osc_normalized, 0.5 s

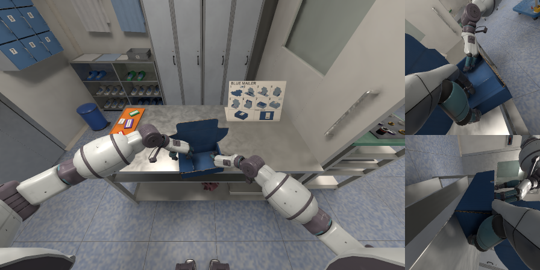R 592 -102 829, 80 7 -60, -7 100 1, 4, tips 21 49 152, 29 71 154, 6 74 154. L 548 115 880, 15 4 -99, -21 98 1, 42, tips 21 -24 153, 30 -88 154, 6 -86 154. Base. Head 0 48. Camera 125 0 1532, 67 0 -74, 0 -100 0

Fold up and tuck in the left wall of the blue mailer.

[0.000, 0.000, 0.000, 0.000, 0.000, 0.000, 1.00, 0.000, 0.000, 0.000, 0.000, 0.000, 0.000, 0.000, 0.000, 0.000, -0.002, 0.006, -0.137, -0.009, -0.002, -0.001, 0.38, 0.000, -0.004, 0.001, 0.000, 0.032, -0.001, 0.000, 0.002, 0.004, 0.000, 0.000, 0.000, 0.000, 0.000]
